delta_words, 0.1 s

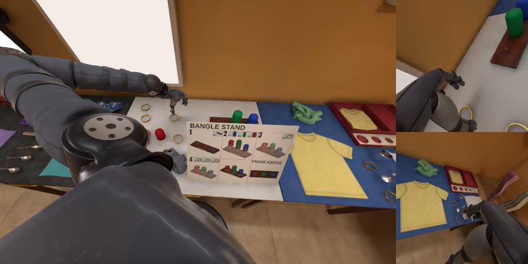R 565 252 5, 0 100 0, 71 0 71, 96, tips 15 -12 123, 21 106 124, 4 106 125, -13 107 122, -28 104 102. L -99 495 501, 0 100 0, -58 0 -82, 73, tips 15 -3 124, 24 -90 126, 6 -91 125, -10 -40 65, -21 -39 59. Base. Head 45 55. Camera 1434, 0 82 57, 100 0 0

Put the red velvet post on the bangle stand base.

R right 0 L left 33 down 11 near 15 ccw 2 close 1t500500500m500500500r500500500l499500500 B500500500 E499500
